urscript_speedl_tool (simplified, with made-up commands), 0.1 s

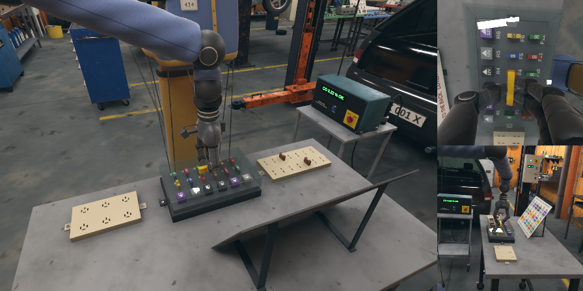R -27 513 626, 0 100 1, -36 -1 93, 8, tips 0 -15 176, 15 15 178, -15 15 177. Base. Camera 620, 0 57 82, 100 0 0

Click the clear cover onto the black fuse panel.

speedl(in_tool([0.001, -0.001, 0.020, 0.00, 0.00, 0.00]), a=5)
rq_move(255)
set_thumb([0.000, 0.000, 0.000])
set_index([0.000, 0.000, 0.000])
set_middle([0.000, 0.000, 0.000])
set_base([0.000, 0.000, 0.00])
